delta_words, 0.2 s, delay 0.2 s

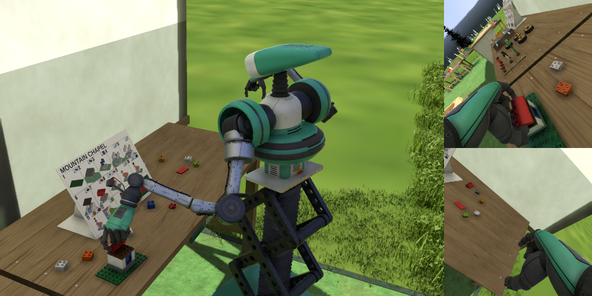R 188 705 2105, 0 100 0, -93 0 37, 49, tips 15 3 124, 15 91 125, 7 44 74, -10 40 66, -22 39 59. L -327 924 1170, 1 100 -3, 47 3 88, 39, tips 15 -10 117, 16 -83 117, 6 -45 63, -10 -43 56, -22 -42 51. Base. Camera 1798, 1 43 90, 100 -3 0

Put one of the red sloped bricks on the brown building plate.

R right 0 open 1t500500500i500500500m500500500r500500500l500500500 L right 3 down 9 away 1 ccw 1 tipright 2 close 15t501488499i501510498m500500500r500500500l500500500 B500500500
